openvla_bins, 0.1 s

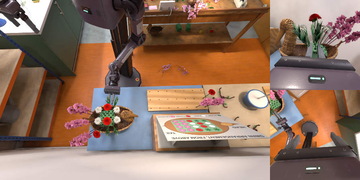R -523 -303 593, 1 38 93, -92 -36 16, 110. L -173 87 860, -7 89 -45, -100 -8 1, 15. Base. Camera 960, -2 -38 -92

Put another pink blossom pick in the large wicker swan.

128 128 128 128 128 128 255 140 122 131 128 128 127 55 128 128 128
